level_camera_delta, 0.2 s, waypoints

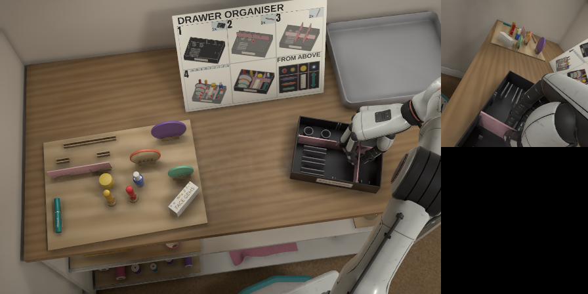R 376 1337 566, -7 98 -21, -99 -4 15, 0, tips 22 58 176, 30 78 176, 6 77 175, -14 57 94, -31 56 85. Base. Camera 1391, 0 91 41, 100 1 0

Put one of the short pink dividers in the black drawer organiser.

R500506500500500500500t500507498i499497499m500498499r500500500l501500500 B500500500
